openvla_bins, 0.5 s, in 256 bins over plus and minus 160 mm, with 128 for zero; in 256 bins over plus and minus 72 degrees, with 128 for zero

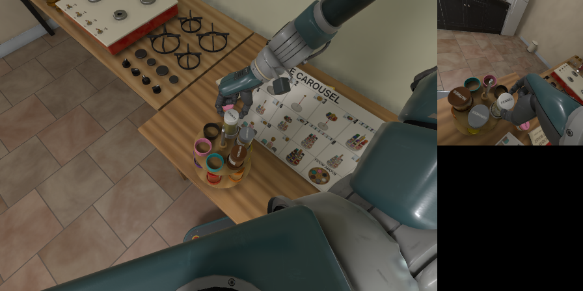R 36 -89 559, -3 58 81, -99 -12 5, 22, tips 16 21 124, 16 71 125, 7 45 62, -10 43 56, -22 41 51. Base. Head -17 66. Camera 732, 0 -41 -91

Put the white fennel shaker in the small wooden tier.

127 131 136 128 128 128 18 128 128 128 128 128 128 128 128 128 128 128 128 128 128 128 128 128 128 128 128
